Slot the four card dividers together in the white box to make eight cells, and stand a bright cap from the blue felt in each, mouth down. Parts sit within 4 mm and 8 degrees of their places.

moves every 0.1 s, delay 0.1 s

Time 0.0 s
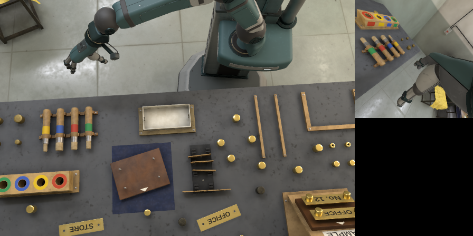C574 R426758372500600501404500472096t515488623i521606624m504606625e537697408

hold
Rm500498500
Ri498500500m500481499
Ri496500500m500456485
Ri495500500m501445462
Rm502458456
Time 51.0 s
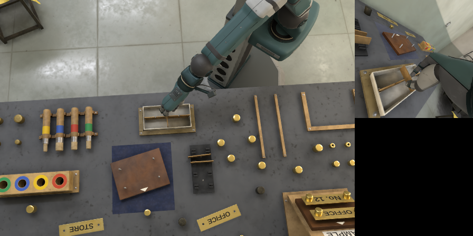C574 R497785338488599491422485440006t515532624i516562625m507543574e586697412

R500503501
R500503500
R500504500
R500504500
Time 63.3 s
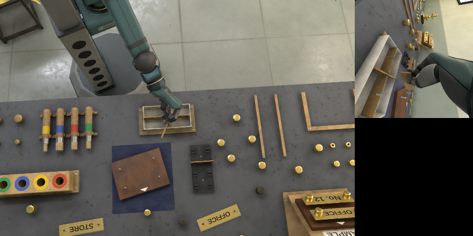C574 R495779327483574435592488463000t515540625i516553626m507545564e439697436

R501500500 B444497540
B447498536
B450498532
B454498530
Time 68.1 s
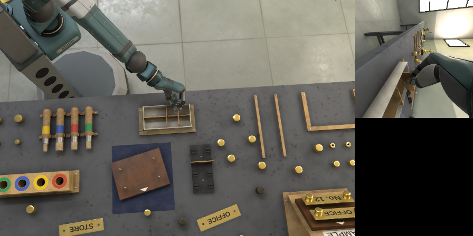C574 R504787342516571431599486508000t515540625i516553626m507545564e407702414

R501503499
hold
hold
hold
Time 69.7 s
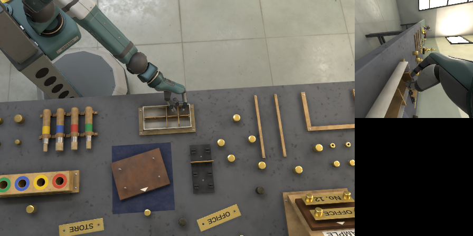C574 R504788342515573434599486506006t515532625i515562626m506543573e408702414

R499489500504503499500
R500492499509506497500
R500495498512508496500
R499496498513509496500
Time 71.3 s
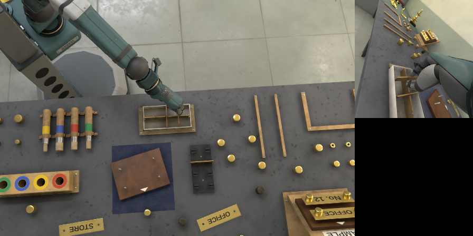C574 R502784340511598486580483443006t515532624i515562626m507543574e406703411

R499501499503504499500
hold
R500500500500500500500
hold
hold
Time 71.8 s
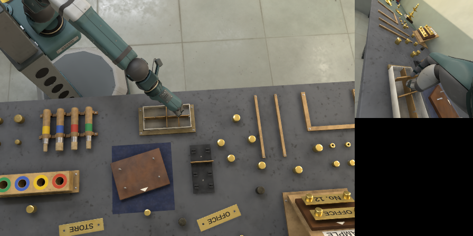C574 R501784340512599490577484438006t515532624i515562626m507543574e407703411

R501496491500501500500
R502494481500503500500
R503497472500503500500
R503502470500503500500
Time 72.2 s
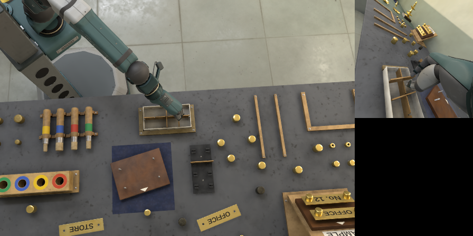C574 R502782334512599490576484436006t515532624i515562626m507543574e407704409

R502510477500503500500
R501516488
R500516496
R499512500
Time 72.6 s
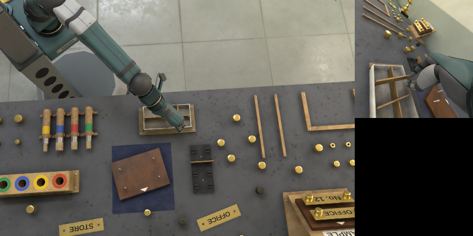C574 R503787326511599490574485434006t515532624i515562626m507543574e411709403

R499507502
R499502503
R500500503
R500500502
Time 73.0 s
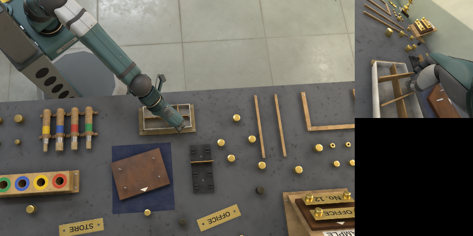C574 R503790327512599490574485434006t515532624i515562626m507543574e411710403

R500500502
hold
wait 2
Ri500499499
R500500502
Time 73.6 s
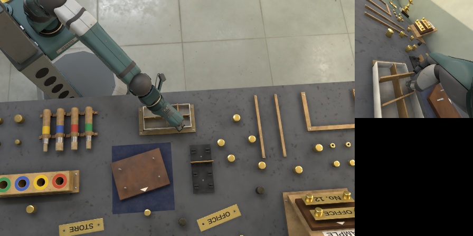C574 R503790328512599490574485434006t515532624i515563626m507543574e411709403

R500501502500499500500
R500501502i500499500
hold
R500500501500500500500
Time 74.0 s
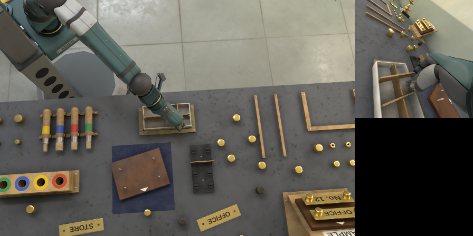C574 R503790328512599490574485435006t515532624i515562625m507543574e411709404

hold
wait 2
R500498499500502499500t500488500i500513500
R499495497501504497500t500482500i500521499
R499493498503507494500i500519500
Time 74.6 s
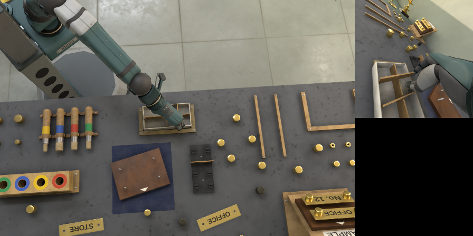C574 R503790328512599490574484434009t515530624i515564625m507543574e411709404

R499493499504509491500i500508500
R498492500505510489500
R498492501505511488500i500498500
R498492501506511487500
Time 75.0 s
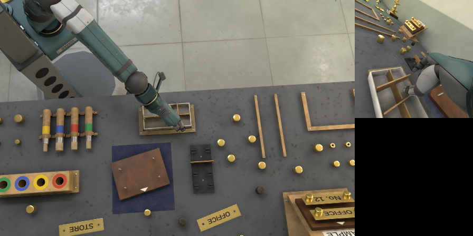C574 R503786328525597494561479423033t515514624i515581625m507543574e409707405

R498492502506511487500
R498494504506510487500
R498495505506509487500
R499498506506509488500
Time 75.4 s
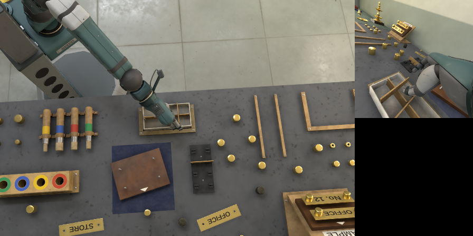C574 R502783329543590497543476413033t515514624i515580625m507543574e406705407

R499501507506508488500
R499502505505506491500
R499502503503504494500
R500502501
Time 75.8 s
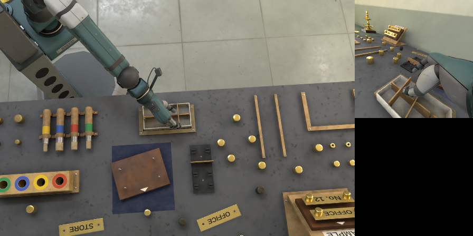C574 R502783332556583499531478407033t515514624i515580625m507543574e405703408

hold
R500500500500500500500
hold
R500501500
R500508501
R501514502
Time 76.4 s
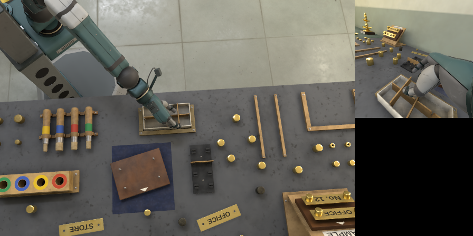C574 R503783332557582499529478407033t515514624i515580625m507543574e405703408

R501516502
R500514501
R500509500
R500503500
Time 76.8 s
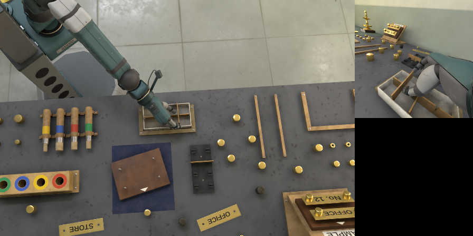C574 R503790332557582499530478407033t515514624i515580625m507543574e407705407

hold
R500500500
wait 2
Rt500505500i500495500
hold
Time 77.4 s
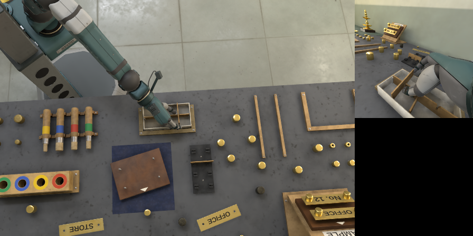C574 R503791332557582499530478407033t515514624i515580625m507543574e407705406

Rt500505500i500495500
Rt500504500i500495500
Rt500501500i500498500
Rt501505499i501495499m500500499
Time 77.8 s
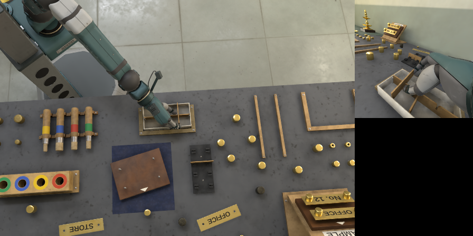C574 R503791332557582499530478407026t515518624i515575625m507543574e407705406

Rt501510498i501491498m500500497
Rt501511498i501490498
Rt500512498i501489498m500500497
Rm500500497
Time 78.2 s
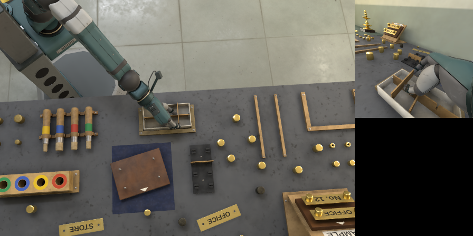C574 R503791332557582499530478407024t516519624i515573625m507543571e407705406

Ri501489498m500500497
Rm500500497
Rm500500497
Rm500500497
Rm500500497
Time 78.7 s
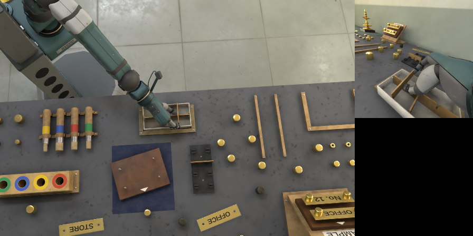C574 R503791332557582499529478407024t515520624i515573625m507543566e407705406

hold
Rm500501498
hold
Rm500501499
Rt499511498m500501499
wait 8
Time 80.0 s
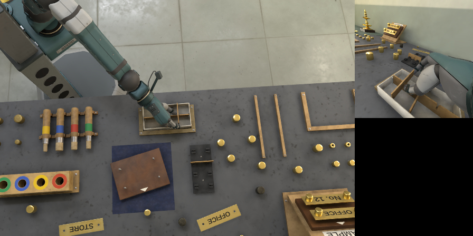C574 R503791332557582499529478407024t515520624i515573625m507545562e407705406

hold
hold
Rt499511498
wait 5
Ri502489498
hold
Rt498511498
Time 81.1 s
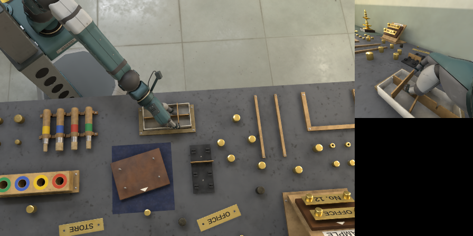C574 R503791332557582499529478407024t515520624i515573625m507545562e407705406

hold
hold
hold
hold
hold
hold
hold
hold
hold
hold
hold
hold
Rt499511498
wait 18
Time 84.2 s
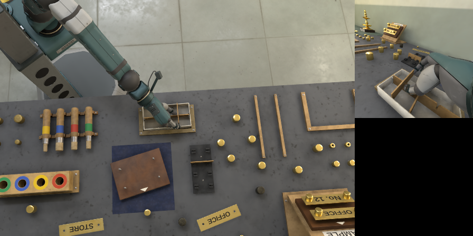C574 R503791332557582499529478407024t515520624i515573625m507545562e407705406

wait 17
R500500500502500501500
R500501500503501502500
R501501500504501502500
R500501500504501502500
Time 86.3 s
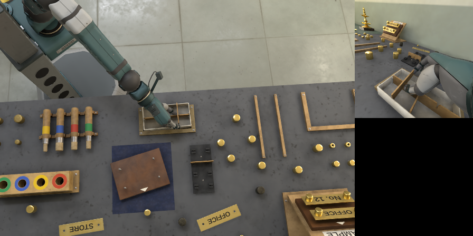C574 R503791332556583501529482406024t515520624i515573625m507545562e407705406

hold
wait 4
Rt500506499i501494499
Rt499500500i500499500
Rt500498500i500502500
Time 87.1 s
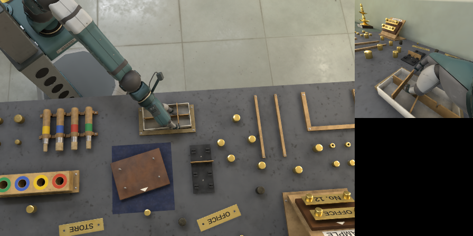C574 R502791332555583503528485405024t515520624i516573625m507545562e407706406

Rt500496500i500504500
hold
hold
Rt500498500i500501500m500499505
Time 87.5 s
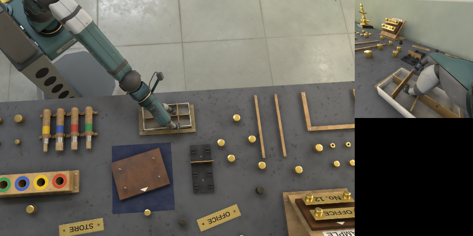C574 R502791332555584503528485405029t515516624i516577625m507545562e407706406

Ri500501500m500498507
Rm500499508
Ri499501500m500500506
R501495500m500500505
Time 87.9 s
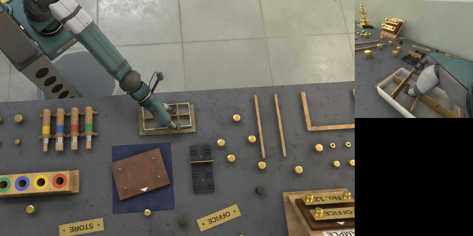C574 R503791332555584503528484405031t515515624i516578625m507543569e407706406

R500488500
R500483500
R500483500
R500489500
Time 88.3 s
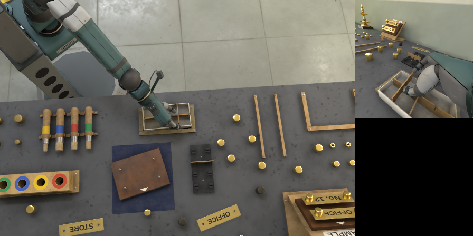C574 R503787332555583503528484405031t515515624i515579625m507543574e406704407

R500494500
R500497500
hold
hold
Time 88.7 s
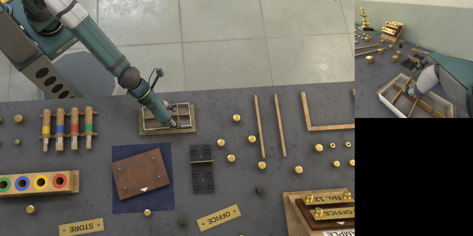C574 R503784332555584503528484405031t515515624i515579625m507543574e405703408

hold
R500499500499498502500t500512500i500488500
R501498500497496505500
R501497501495493507500t500511500i500488500
R501498502494491510500t500509500i500495500
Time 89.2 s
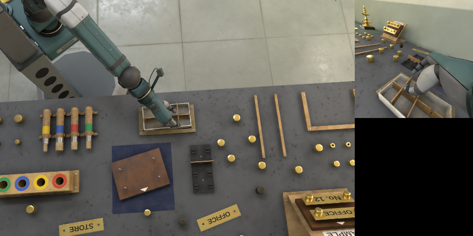C574 R503783332553585503531484406023t515520624i514573625m507543574e405703408

R501497502493490511500t500502500i500496500
R500498503493489511500t500502500i500496500
R500498504492489511500t500499500i500499500
R501499504493488511500t501508498i501493498m500500499
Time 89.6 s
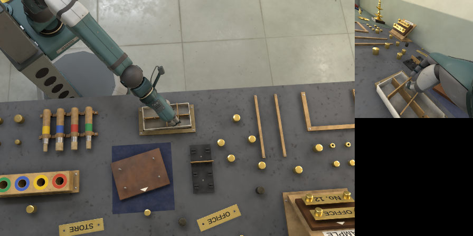C574 R502783333538593500547481414010t515529624i515564625m507543574e406703409

R501500503493488511500t500503500i500499500m499500500
R501500503493488511500t501506499i501494499
R500500503493489510500t501511496i502488496m500500497
R500501503494490509500t500501500i500499500m500500501
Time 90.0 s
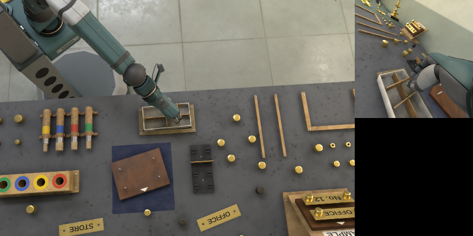C574 R502782334522597495565481426004t515533624i516560625m506543574e407704409

R500502502496492508500t500505499i500496499m500500499
R501501501497494505500t499494502i499506502m500500502
Rt499494502i499506502
Ri499507502
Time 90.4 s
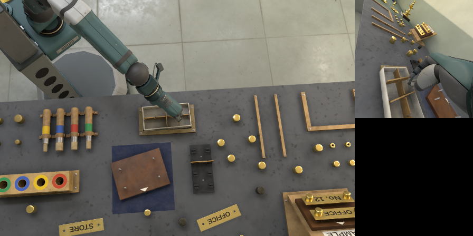C574 R502783335512599490575484436000t516538622i516555623m506543573e408705408

R500500500500500500500t500497501
hold
hold
R500502500
R500504500
